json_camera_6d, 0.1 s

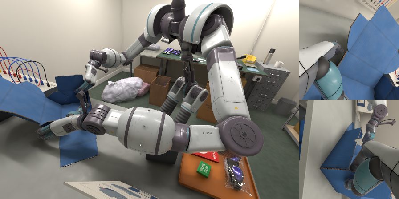R -416 -47 805, -70 71 5, 45 49 -75, 0, tips 19 44 152, 26 63 154, 6 62 154. L -379 78 613, -49 -17 86, 77 -55 33, 119, tips 21 44 130, 30 -160 131, 6 -173 139. Base. Camera 491, 9 -85 -51
{"right": {"position": [-0.416, -0.047, 0.805], "rotation": [0.559, 0.502, 0.660, 0.447, 0.488, -0.750], "gripper": 0.000, "thumb": [0.019, 0.044, 0.152], "index": [0.026, 0.063, 0.154], "middle": [0.006, 0.062, 0.154]}, "left": {"position": [-0.379, 0.078, 0.613], "rotation": [-0.418, -0.817, -0.397, 0.766, -0.552, 0.328], "gripper": 0.119, "thumb": [0.021, 0.044, 0.130], "index": [0.030, -0.160, 0.131], "middle": [0.006, -0.173, 0.139]}, "base": [0.000, 0.000, 0.000]}

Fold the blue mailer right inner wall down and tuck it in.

{"right": {"position": [-0.418, -0.040, 0.809], "rotation": [0.566, 0.494, 0.660, 0.447, 0.489, -0.749], "gripper": 0.000, "thumb": [0.024, 0.069, 0.142], "index": [0.028, 0.046, 0.146], "middle": [0.007, 0.053, 0.149]}, "left": {"position": [-0.387, 0.070, 0.628], "rotation": [-0.420, -0.816, -0.397, 0.765, -0.554, 0.328], "gripper": 0.119, "thumb": [0.021, 0.044, 0.130], "index": [0.030, -0.160, 0.131], "middle": [0.006, -0.176, 0.138]}, "base": [0.000, 0.000, 0.000]}
